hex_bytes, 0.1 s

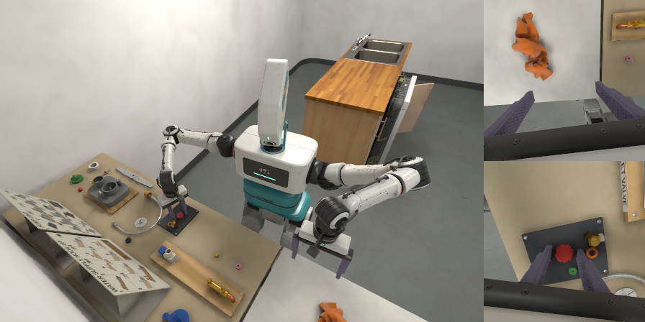R -362 1002 759, 0 100 0, -80 0 -59, 51. L 195 758 373, 0 100 0, -88 0 48, 128. Base. Camera 1033, -3 65 76, 100 5 0

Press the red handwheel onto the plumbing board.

800800800800800800E8F800800800800800800000800800800
